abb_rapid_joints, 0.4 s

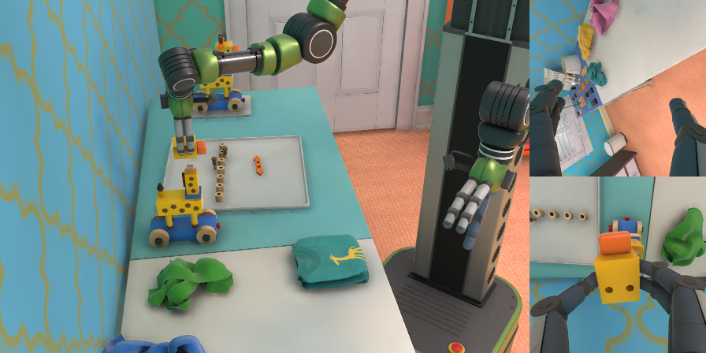R joints 20 34 64 -40 -109 -77, 590 -480 262, 2 -2 -100, 67 74 0, 40, tips 0 -28 144, 12 29 146, -12 29 146. L joints 0 6 112 0 -109 0, 600 221 317, 75 0 -66, -66 0 -75, 126, tips 0 75 145, 12 -74 147, -12 -74 147. Torso joints 762. Base. Camera 1478 479 1029, -65 -52 -56, -61 79 -4
T_ROB_R: MoveAbsJ [20.2,34.1,64.4,-39.6,-109.1,-77.4], vmax, fine, tool0;
T_ROB_R: g_MoveTo 39.8;
T_ROB_R: Set_thumb [0.0,-27.8,144.4];
T_ROB_R: Set_index [11.5,29.0,146.5];
T_ROB_R: Set_middle [-11.5,29.1,146.2];
T_ROB_L: MoveAbsJ [0.1,5.8,111.7,0.0,-109.0,-0.1], vmax, fine, tool0;
T_ROB_L: g_MoveTo 126.1;
T_ROB_L: Set_thumb [0.0,75.2,145.4];
T_ROB_L: Set_index [11.5,-74.1,146.5];
T_ROB_L: Set_middle [-11.5,-74.1,146.5];
Set_torso [761.6];
Set_base [0.0,0.0,0.0];

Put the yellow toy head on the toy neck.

T_ROB_R: MoveAbsJ [17.7,38.3,56.0,-36.8,-112.8,-68.3], vmax, fine, tool0;
T_ROB_R: g_MoveTo 25.2;
T_ROB_R: Set_thumb [0.0,-4.1,135.5];
T_ROB_R: Set_index [11.5,7.1,139.6];
T_ROB_R: Set_middle [-11.5,8.1,140.2];
T_ROB_L: MoveAbsJ [0.1,5.7,111.9,0.0,-109.0,-0.1], vmax, fine, tool0;
Set_base [-0.2,-0.1,0.0];
